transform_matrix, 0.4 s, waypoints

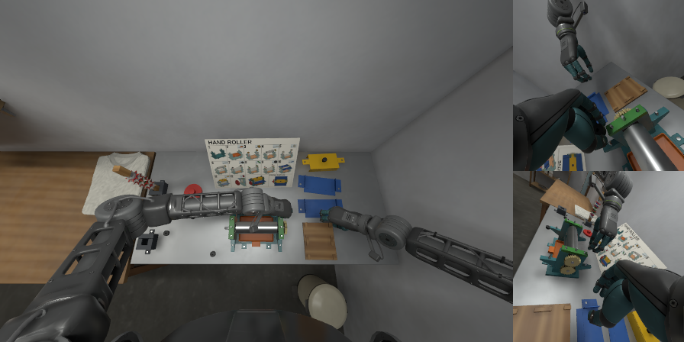R 275 -293 1005, 0 1 -100, 54 84 1, 33, tips 15 23 124, 24 70 125, 6 71 125, -10 41 66. L 308 -93 988, 1 0 -100, 0 100 0, 17, tips 15 -30 124, 24 -60 125, 6 -64 125, -10 -42 56. Base. Head 0 69. Camera 216 0 1722, 36 0 -93, 0 -100 0
right matrix: -0.844 0.536 -0.001 0.275 0.536 0.844 0.007 -0.293 0.004 0.006 -1.000 1.005; gripper: 0.033; thumb: 0.015 0.023 0.124; index: 0.024 0.070 0.125; middle: 0.006 0.071 0.125; ring: -0.010 0.041 0.066
left matrix: -1.000 -0.001 0.005 0.308 -0.001 1.000 -0.001 -0.093 -0.005 -0.001 -1.000 0.988; gripper: 0.017; thumb: 0.015 -0.030 0.124; index: 0.024 -0.060 0.125; middle: 0.006 -0.064 0.125; ring: -0.010 -0.042 0.056
base: 0.000 0.000 0.000
head: 0.001 1.201

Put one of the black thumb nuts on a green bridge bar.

right matrix: -0.844 0.536 0.000 0.276 0.536 0.844 0.008 -0.293 0.004 0.006 -1.000 1.005; index: 0.024 0.071 0.126
left matrix: -1.000 -0.009 0.005 0.292 -0.009 1.000 -0.009 -0.104 -0.005 -0.009 -1.000 0.982; gripper: 0.002; thumb: 0.016 -0.044 0.120; index: 0.023 -0.054 0.124; middle: 0.006 -0.056 0.122; ring: -0.010 -0.042 0.055
